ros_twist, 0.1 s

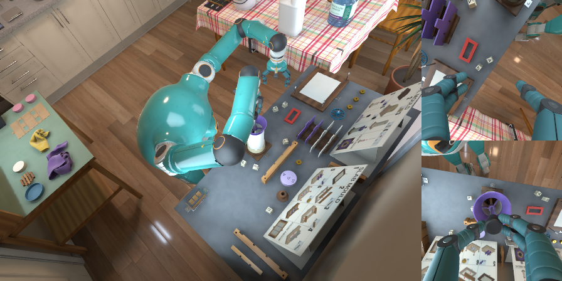R 354 51 308, 2 2 -100, 32 95 3, 21, tips 0 -18 145, 12 19 146, -12 22 147. L 419 315 227, 0 0 -100, -100 -1 0, 85, tips 0 52 146, 12 -51 147, -12 -51 147. Base. Camera 481 -559 1173, -28 45 -85, 95 24 -18

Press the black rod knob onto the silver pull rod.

right_twist: {linear: {x: -0.001, y: 0.000, z: -0.039}, angular: {x: 0.00, y: 0.00, z: 0.00}}
right_gripper: {position: 0.006}
right_thumb: {thumb_x: 0.000, thumb_y: 0.000, thumb_z: 0.000}
right_index: {index_x: 0.000, index_y: 0.000, index_z: 0.000}
right_middle: {middle_x: 0.000, middle_y: 0.000, middle_z: 0.000}
left_twist: {linear: {x: 0.000, y: 0.000, z: 0.000}, angular: {x: 0.00, y: 0.00, z: 0.00}}
left_gripper: {position: 0.085}
left_thumb: {thumb_x: 0.000, thumb_y: 0.000, thumb_z: 0.000}
left_index: {index_x: 0.000, index_y: 0.000, index_z: 0.000}
left_middle: {middle_x: 0.000, middle_y: 0.000, middle_z: 0.000}
cmd_vel: {linear: {x: 0.000, y: 0.000}, angular: {z: 0.00}}
